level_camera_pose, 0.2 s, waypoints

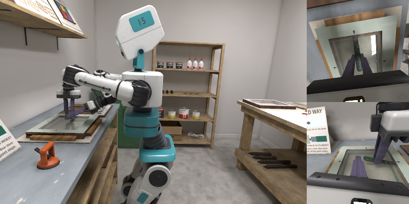R -473 321 1011, -89 44 -15, -6 22 97, 0. L -507 349 1090, 0 100 -5, 100 0 4, 22. Base. Camera 412, 1 21 98, 100 -4 0
R382580503411544485494522597000 L373587522500600495600500504022 B500500500

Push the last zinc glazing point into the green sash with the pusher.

R377583503410541485495523597000 L374588525500600498600500504000
